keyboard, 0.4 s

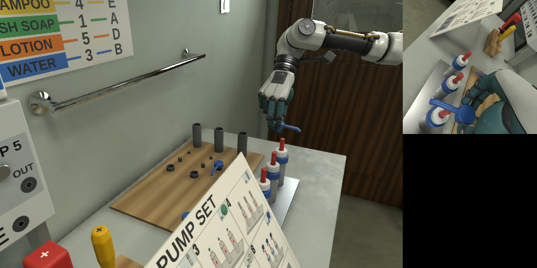R 203 309 709, 0 100 0, -55 0 -83, 24, tips 14 25 124, 23 65 125, 6 64 125, -10 43 56, -22 42 51. Base. Camera 515, -1 43 90, 100 3 0

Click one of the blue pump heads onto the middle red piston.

> a23 f4 s70 x15
